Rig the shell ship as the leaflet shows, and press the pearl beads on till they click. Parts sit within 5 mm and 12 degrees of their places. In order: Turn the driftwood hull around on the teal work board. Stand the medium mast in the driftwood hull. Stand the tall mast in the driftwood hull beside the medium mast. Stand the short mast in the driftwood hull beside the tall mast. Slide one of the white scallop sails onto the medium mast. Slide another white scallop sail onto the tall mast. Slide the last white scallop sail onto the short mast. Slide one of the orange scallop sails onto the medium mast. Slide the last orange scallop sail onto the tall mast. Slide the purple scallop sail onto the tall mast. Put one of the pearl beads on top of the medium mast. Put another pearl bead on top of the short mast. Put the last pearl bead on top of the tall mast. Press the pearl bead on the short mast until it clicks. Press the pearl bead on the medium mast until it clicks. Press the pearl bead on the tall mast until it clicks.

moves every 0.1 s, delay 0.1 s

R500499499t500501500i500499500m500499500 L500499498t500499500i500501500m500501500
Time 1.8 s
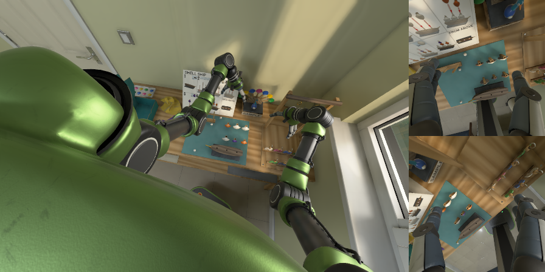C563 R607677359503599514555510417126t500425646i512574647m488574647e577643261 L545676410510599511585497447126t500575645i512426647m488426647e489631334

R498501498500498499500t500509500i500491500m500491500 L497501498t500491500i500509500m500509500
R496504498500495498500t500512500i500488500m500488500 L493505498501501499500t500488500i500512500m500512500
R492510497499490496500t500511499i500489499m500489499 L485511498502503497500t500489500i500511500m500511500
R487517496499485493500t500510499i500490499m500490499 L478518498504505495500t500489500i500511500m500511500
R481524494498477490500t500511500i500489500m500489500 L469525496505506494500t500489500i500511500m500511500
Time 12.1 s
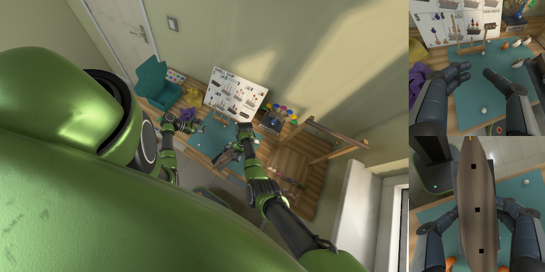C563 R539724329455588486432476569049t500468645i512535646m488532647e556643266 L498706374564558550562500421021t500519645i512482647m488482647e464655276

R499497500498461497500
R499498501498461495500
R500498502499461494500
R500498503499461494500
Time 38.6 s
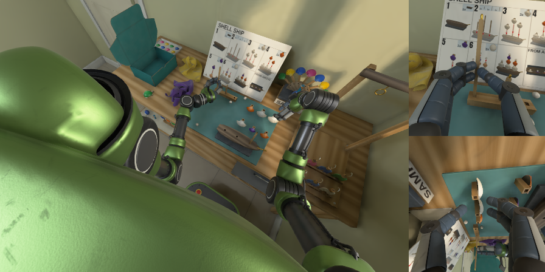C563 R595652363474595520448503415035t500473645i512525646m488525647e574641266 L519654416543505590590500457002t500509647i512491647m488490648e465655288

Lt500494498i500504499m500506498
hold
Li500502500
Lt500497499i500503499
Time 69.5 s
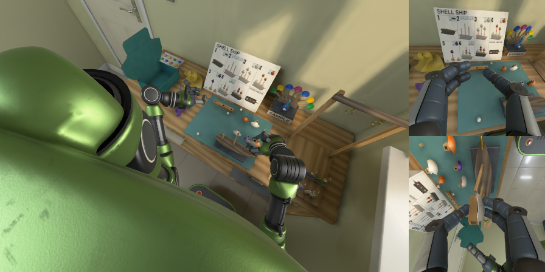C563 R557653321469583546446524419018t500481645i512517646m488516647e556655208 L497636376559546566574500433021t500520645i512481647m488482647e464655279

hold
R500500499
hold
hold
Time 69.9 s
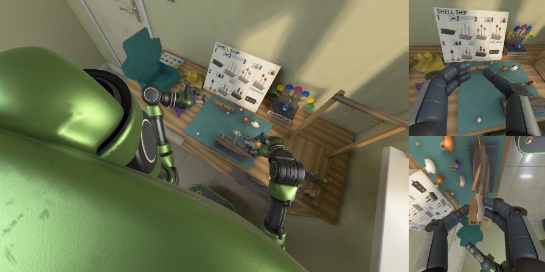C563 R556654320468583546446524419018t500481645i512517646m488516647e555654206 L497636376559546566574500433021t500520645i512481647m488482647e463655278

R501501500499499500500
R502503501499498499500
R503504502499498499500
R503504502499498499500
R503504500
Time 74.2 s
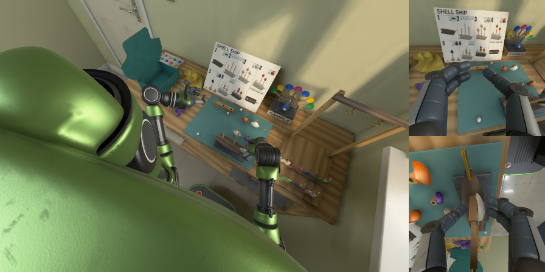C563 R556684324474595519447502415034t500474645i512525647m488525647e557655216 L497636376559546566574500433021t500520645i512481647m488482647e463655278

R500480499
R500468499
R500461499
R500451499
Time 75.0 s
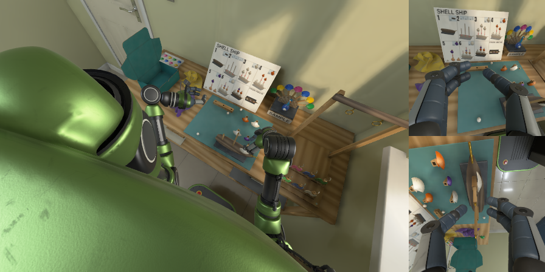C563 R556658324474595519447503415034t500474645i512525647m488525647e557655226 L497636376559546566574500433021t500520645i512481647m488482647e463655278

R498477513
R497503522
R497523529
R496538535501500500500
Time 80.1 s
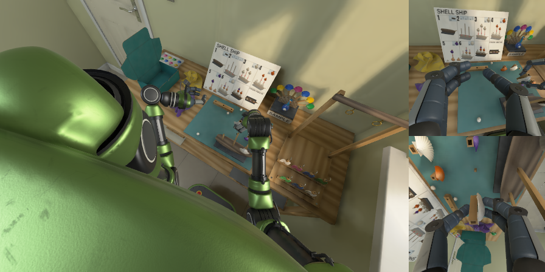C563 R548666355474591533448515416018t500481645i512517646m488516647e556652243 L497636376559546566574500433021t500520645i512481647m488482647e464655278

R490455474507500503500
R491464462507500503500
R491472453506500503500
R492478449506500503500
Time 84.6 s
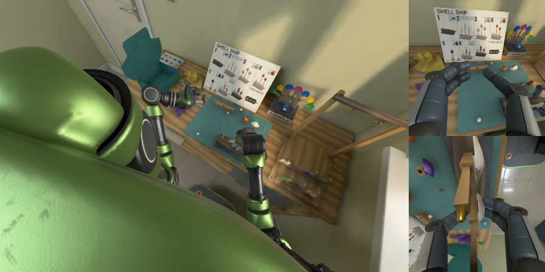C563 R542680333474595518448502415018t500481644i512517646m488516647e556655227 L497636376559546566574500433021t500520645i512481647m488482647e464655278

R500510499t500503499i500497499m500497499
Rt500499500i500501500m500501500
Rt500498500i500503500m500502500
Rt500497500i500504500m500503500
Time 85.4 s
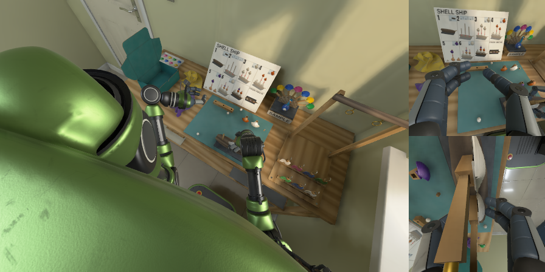C563 R542683333474595518448502415031t500475645i512523646m488523647e556655225 L497636376559546566574500433021t500520645i512481647m488482647e464655278

hold
Ri500501500
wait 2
R500490499
R500480498
R501468497500499499500
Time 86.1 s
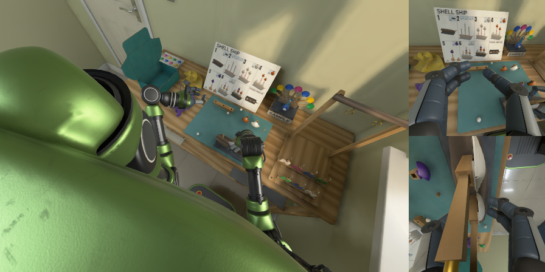C563 R542683333474595518448502415035t500474646i512525646m488525647e556655226 L497636376559546566574500433021t500520645i512481647m488482647e464655278

R504463495499499498500
R511460493496500494500
R519463495494501491500
R526479508493501488500
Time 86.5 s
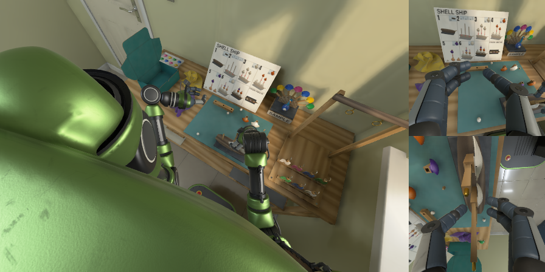C563 R543671332477596517449503414035t500474646i512525646m488525647e556655230 L497636376559546566574500433021t500520645i512481647m488482647e464655278

R531497525492501488500
R535512538492500487500
R536518545492501487500
R536520546493500487500
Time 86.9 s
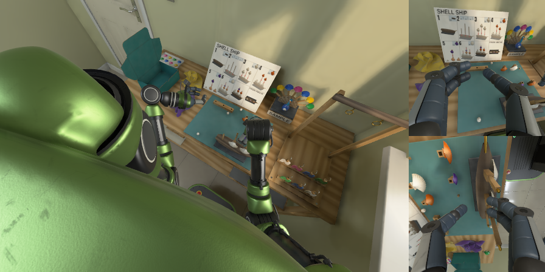C563 R553668338491599508448502415035t500474646i512525646m488525647e555653242 L497636376559546566574500433021t500520645i512481647m488482647e464655278

R536520547493501487500
R537521546493501487500
R537521546493501487500
R535521545494500487500
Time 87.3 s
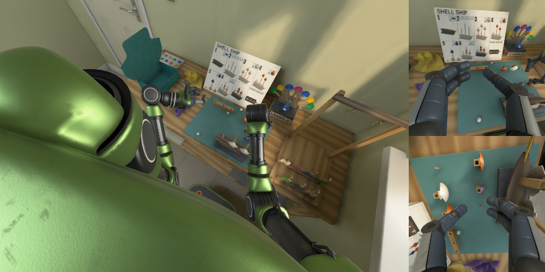C563 R566675354506600499448502415035t500474646i512525646m488525647e556647258 L497636376559546566574500433021t500520645i512481647m488482647e464655278

R532519542494500488500
R525515533496500490500
R518510523497500493500
R510506512
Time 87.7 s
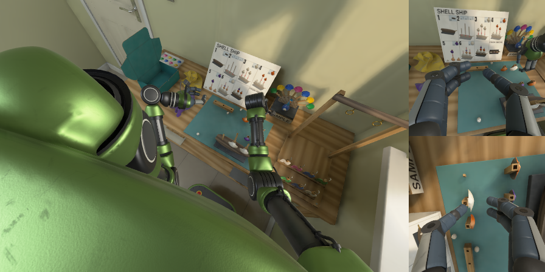C563 R577682369520597490448502415035t500474646i512525646m488525647e557638274 L497636375559546566575500433021t500520645i512481647m488482647e463655278

hold
hold
hold
R499508498504500498500
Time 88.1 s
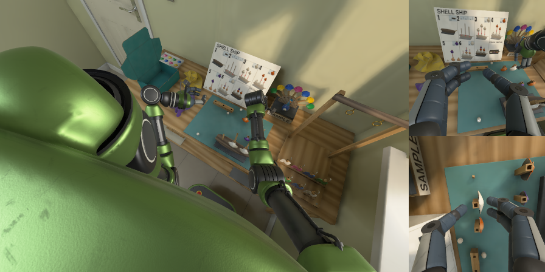C563 R580683373523597489448503415035t500474646i512525646m488525647e557635277 L497636375559546566574500433021t500520645i512481647m488482647e464655278

R499517497506500496500
R499524497506500496500
R500524499
R501523500
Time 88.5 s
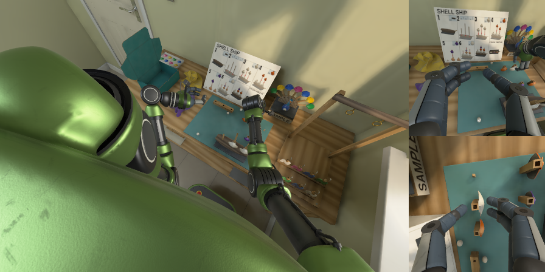C563 R580688372527596494448509415035t500474646i512525646m488525647e556638274 L497636375559546566574500433021t500520645i512481647m488482647e464655278

R501519500
R501512500
hold
R501501499
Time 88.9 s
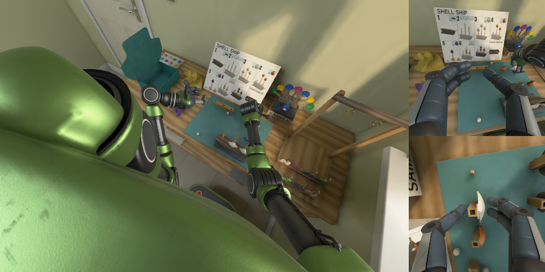C563 R580695373527596495448510415035t500474646i512525646m488525647e556638274 L497636375559546566574500433021t500520645i512481647m488482647e463655278

Rt500505500i500496500m500495500
Ri500495500
R500499498t500506500m500495500
Rt500506500i500495500m500495500
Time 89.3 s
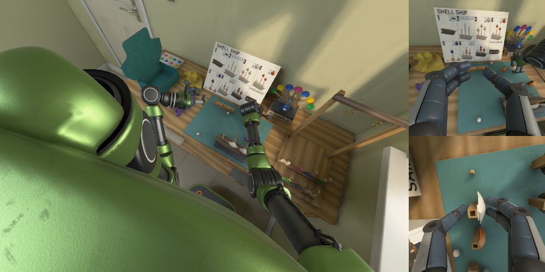C563 R580696373527596495448510415028t500477646i512523646m488522647e556638274 L497636375559546566574500433021t500520645i512481647m488482647e464655278

Rt500506500i500495500m500495500
Rt500503500i500495500m500494500
Rt500503499i500499500m500497499
Rt500508496i500496498m500494497
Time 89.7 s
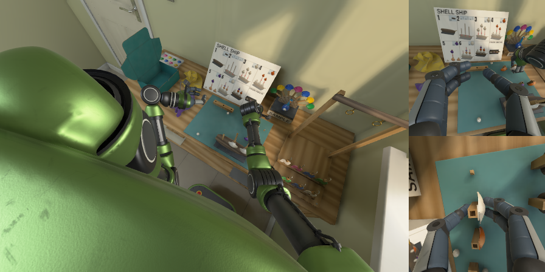C563 R580696373527596495448511415020t500481646i512519647m488518647e556638274 L497636375559546566574500433021t500520645i512481647m488482647e464655278

Rt500513494i500492497m500491496
Rt500514494i500490496m500490496
Rt500512496
hold
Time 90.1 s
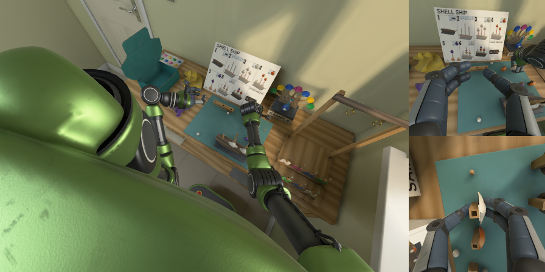C563 R580696373527596495448510415018t500483645i512519646m488518647e556638274 L497636375559546566574500433021t500520645i512481647m488482647e463655278

hold
R500490499
R500482499
R497474497
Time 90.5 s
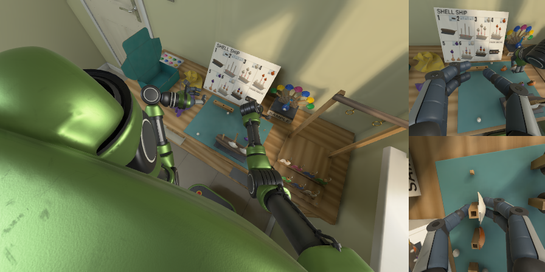C563 R580695373527596495448510415018t500483645i512518646m488518646e556638274 L497636375559546566574500433021t500520645i512481647m488482647e464655278

R492472494501500501500
R480470486503500501500
R468469479504500502500
R457469473505500502500
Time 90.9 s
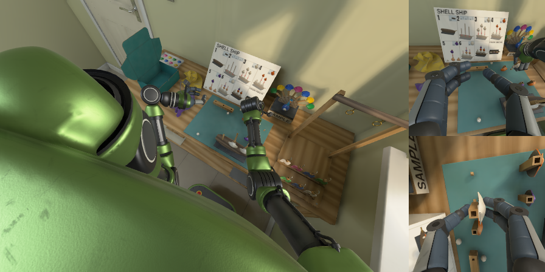C563 R577686371526596497448511415018t500483645i512518646m488518646e555639272 L497636375559546566574500433021t500520645i512481647m488482647e463655278

R453469470506500503500
R450472469506500503500
R449475468506500503500
R447479468505500503500
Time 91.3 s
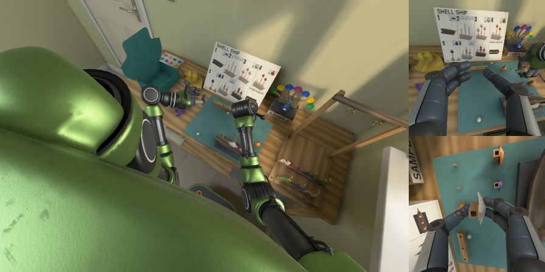C563 R562676362524597504448516416018t500483645i512518646m488518646e551645262 L497636375560546566574500433021t500520645i512481647m488482647e464655278

R446481467505501503500
R446483467506501502500
R446484466506501502500
R449484468506500503500
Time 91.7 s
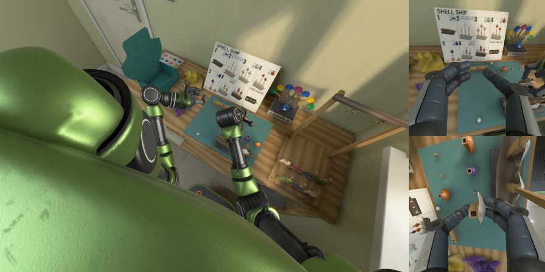C563 R544669351521597510447520418018t500483645i512518646m488518646e546648253 L497636376559546566574500433021t500520645i512481647m488482647e464655278

R453486470505500503500
R466493478
R479501486502500501500
R491503494
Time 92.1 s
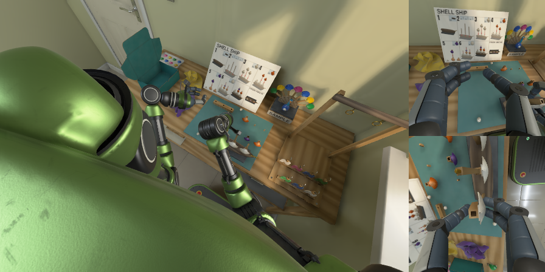C563 R527664341518597517446524419018t500483645i512518646m488518646e543650247 L497636376559546566574500433021t500520645i512481647m488482647e464655278

R497502497
hold
hold
hold
R501500499499500501500
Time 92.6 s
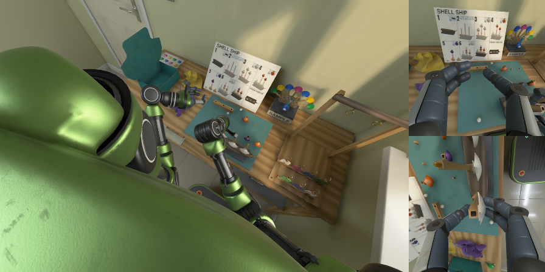C563 R525665339518597518446524419018t500483645i512518646m488518646e543650246 L497636376559546566574500433021t500520645i512481647m488482647e464655278

R503501500499499501500
R505502501498498501500
R506502501
R507502500498498501500
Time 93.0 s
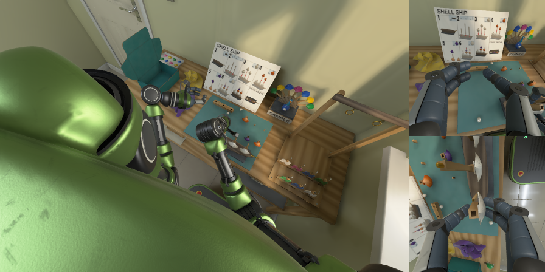C563 R526666340516597516447523418018t500483645i512518646m488518646e543650246 L497636376559546566574500433021t500520645i512481647m488482647e464655278

R506503500498498501500
R505503499498498501500
R504504498
R502504497499499500500
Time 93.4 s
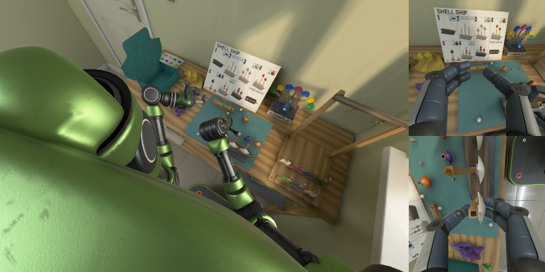C563 R528667340515598514449520417018t500483645i512518646m488518646e544651246 L497636376559546566574500433021t500520645i512481647m488482647e464655278

R501505498498499499500
R500504500496500499500
R499504502493500498500
R499503503490500498500
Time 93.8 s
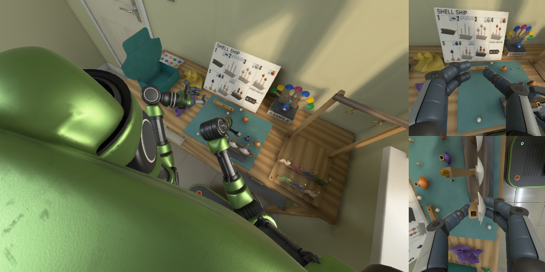C563 R528669340516598511449518416018t500483645i512518646m488518646e544650246 L497636376559546566574500433021t500520645i512481647m488482647e464655278

R499502504488500497500
R499502505488500497500
R499502505489500497500
R499503504490500498500
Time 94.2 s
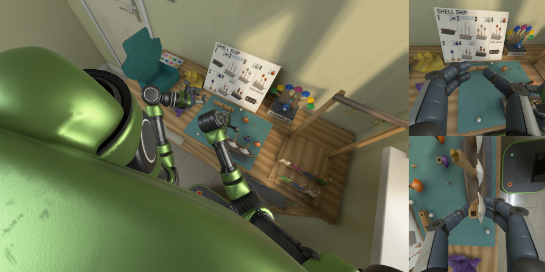C563 R527670341520598497450508414018t500483645i512518646m488518646e542648253 L497636376559546566574500433021t500520645i512481647m488482647e464655278

R499503503491500498500 L501499498
R500502501493500498500
R500501500496500499500
R500500499
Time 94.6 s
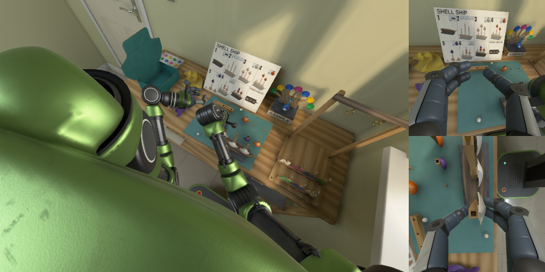C563 R527671342523597487450500413018t500483645i512518646m488518646e539645259 L497636375559546566574500433021t500520645i512481647m488482647e464655278

hold
hold
R500508499
R500517499500501500500
R499526498500502500500
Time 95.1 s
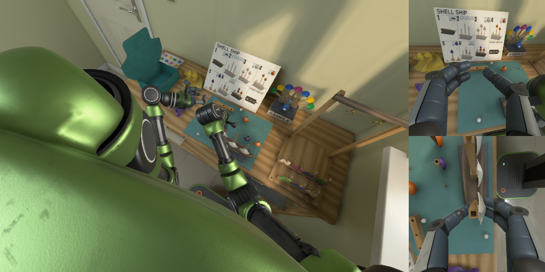C563 R527672343522597487450500414018t500483645i512518646m488518646e539644260 L497636375559546566574500433021t500520645i512481647m488482647e464655278

R499528498500502500500
R499524498
R500518499500501500500t500508497i500492497m500492497
R500510499t500503499i500497499m500497499
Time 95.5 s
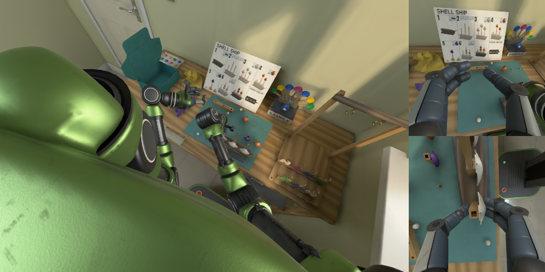C563 R527681342522596486448499415018t500483645i512518646m488518646e540645258 L497636375559546566574500433021t500520645i512481647m488482647e464655278

Rt500499500i500501500m500501500
Rt500498500i500502500m500502500
Rt500497500i500503500m500503500
Rt500496500i500504500m500504500
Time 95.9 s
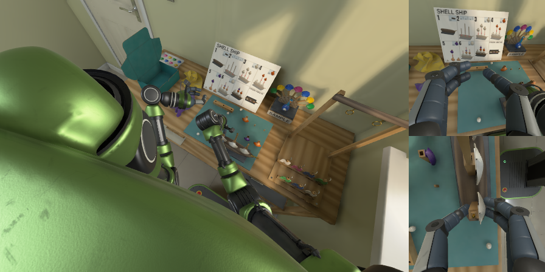C563 R527684342522596485448499415022t500481645i512520646m488519647e540645258 L497636375559546566574500433021t500520645i512481647m488482647e464655278

Rt500494500i500506500m500505500
Ri500504500m500504500
hold
Rt500498500
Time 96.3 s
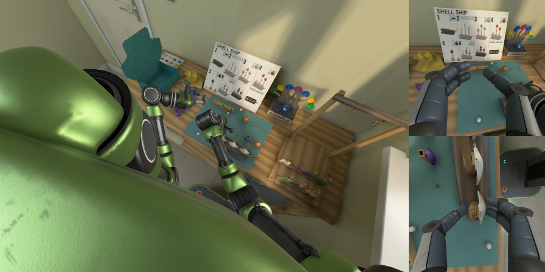C563 R527684342522596485448499415032t500475645i512525646m488524647e540645258 L497636375559546566574500433021t500520645i512481647m488482647e464655278

hold
hold
R500490498
R501480498m500499500
R504470496501500501500t500504499i500497499m500497499
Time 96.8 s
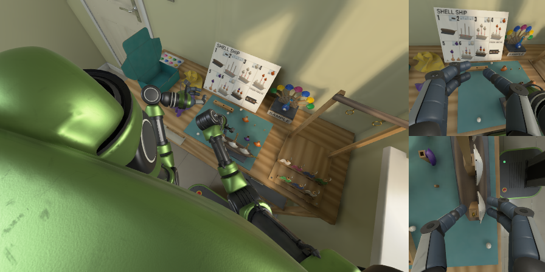C563 R527682342522596485448499415035t500473645i512526646m488525647e540645258 L497636375559546566574500433021t500520645i512481647m488482647e464655278

R510466493501500502500t500500501i500501500m500499500
R523466484503500504500t500503499i500497499m500497499
R536468476504500506500t500499501i500500501m500501501
R545470470506500507500m500501500
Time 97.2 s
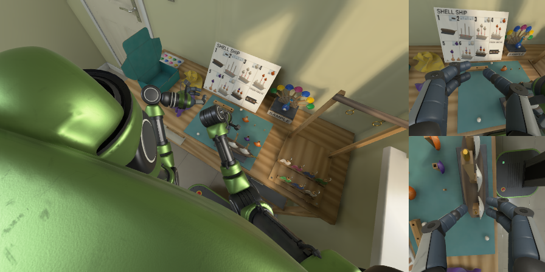C563 R531671340519597488448499415031t500475645i512524646m488523646e541646257 L497636375560546566574500433021t500520645i512481647m488482647e464655278

R549470468506500508500
R550470467506500508500m500501500
R550470467506500508500
R549471467506500508500
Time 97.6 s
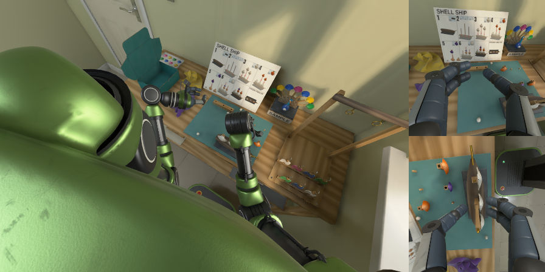C563 R548661330509599495448500415033t500474646i512525647m488524646e549651248 L497636376560546566574500433021t500520645i512481647m488482647e463655278

R548472468506500508500
R546478473506500508500
R542487481506499508500
R536504493506499508500
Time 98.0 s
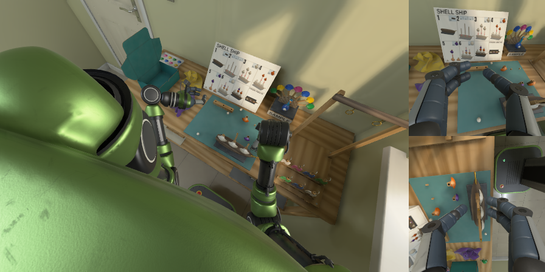C563 R564652320499600503448501415033t500474646i512525647m488524646e556653240 L497636376560546566574500433021t500520645i512481647m488482647e464655278

R529519505506500508500
R522535517506500508500
R517545525506500508500
R514551530506500508500
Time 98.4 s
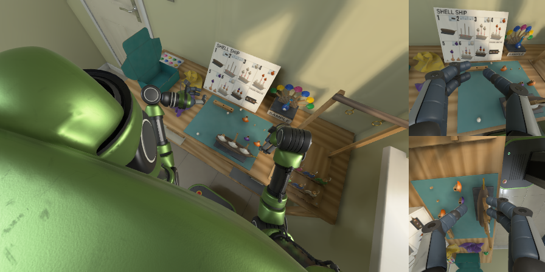C563 R574659323488599509448502415033t500474646i512525647m488524646e559654234 L497636376559546566574500433021t500520645i512481647m488482647e463655278

R514553531507500508500
R513552531507500507500
R512548528506500507500
R509538523505500506500
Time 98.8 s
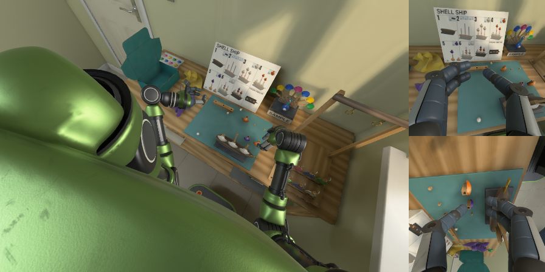C563 R578677334479596516448502415033t500474646i512525647m488524646e560654232 L497636376559546566574500433021t500520645i512481647m488482647e463655278

R507527516504500504500
R504515509
hold
hold
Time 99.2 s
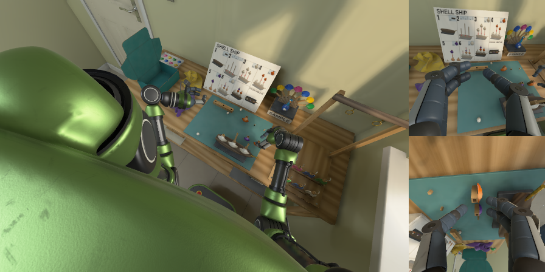C563 R580686340474595519448503415033t500474646i512525647m488524646e561654234 L497636376559546566574500433021t500520645i512481647m488482647e463655278

hold
hold
R500507499501500500500
R500514499
R499521499
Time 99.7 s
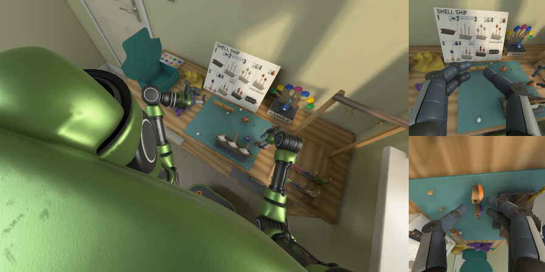C563 R580688340474594520448504415033t500474646i512525647m488524646e561654233 L497636376559546566574500433021t500520645i512481647m488482647e463655278

R500521499
R500520499
R500517499
R500511499
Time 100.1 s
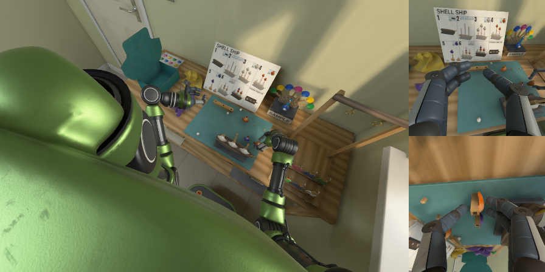C563 R580695340474594520448504415033t500474646i512525647m488524646e561654232 L497636376559546566574500433021t500520645i512481647m488482647e463655278

hold
R500501499
Rt500505500i500495500m500496500
Rt500506500i500494500m500495500
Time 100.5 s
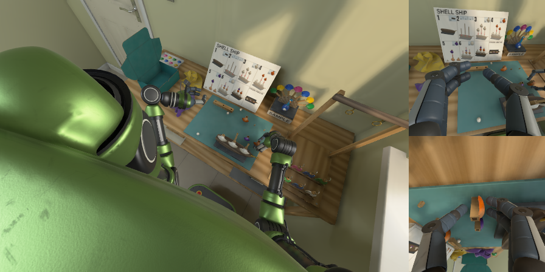C563 R580697340474594520448504415033t500474646i512524647m488524647e561655232 L497636376559546566574500433021t500520645i512481647m488482647e463655278

Rt500506500i500494500m500495500
Rt500506500i500494500m500495500
Rt500506500i500494500m500495500
Rt500506500i500494500m500495500
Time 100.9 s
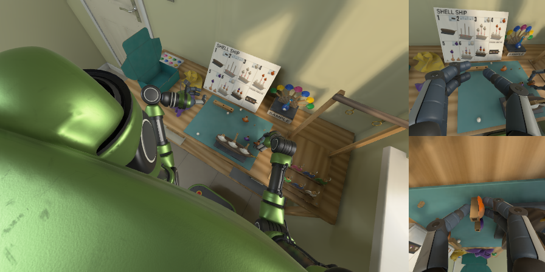C563 R580697340474594520448504415019t500482646i512518647m488518647e561655231 L497636376559546566574500433021t500520645i512481647m488482647e463655278

Rt500503499i500498499m500499500
Rt500507497i500495498m500496499
Rt500512495i500491496m500492497
Rt500514494i500488495m500489496
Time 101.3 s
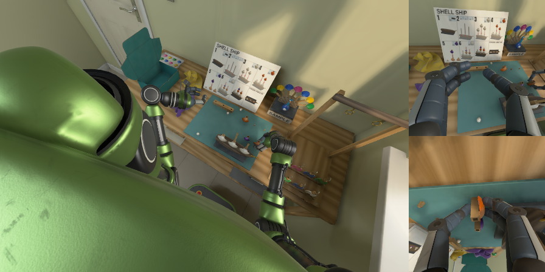C563 R580697340474594520448504415017t500483646i512517647m488518647e561655232 L497636376559546566574500433021t500520645i512481647m488482647e463655278

hold
Ri500487496
Rm500489496
hold
